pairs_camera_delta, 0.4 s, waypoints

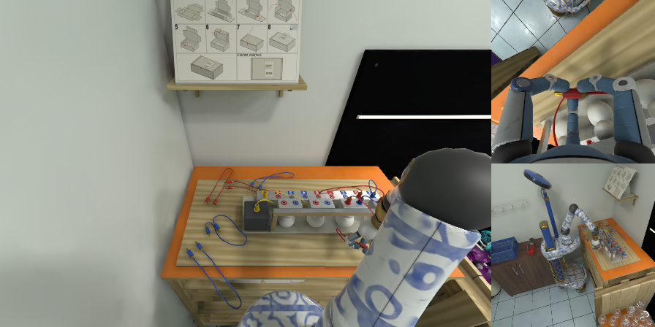R 394 292 674, -3 76 65, -40 -61 69, 16, tips 0 -15 131, 13 7 130, -16 9 131. Base. Head 0 40. Camera 1607, 0 -76 -64

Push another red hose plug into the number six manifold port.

position x=+6 y=+63 z=+41 rotation rx=-0.2 ry=-1.7 rz=-1.7 grip=-14 thumb thumb_x=+0 thumb_y=+1 thumb_z=-1 index index_x=-6 index_y=-1 index_z=-3 middle middle_x=+8 middle_y=-4 middle_z=-4 | base forward=+0 left=+0 turn_left=+0.1 | head pan=+0.0 tilt=+0.4
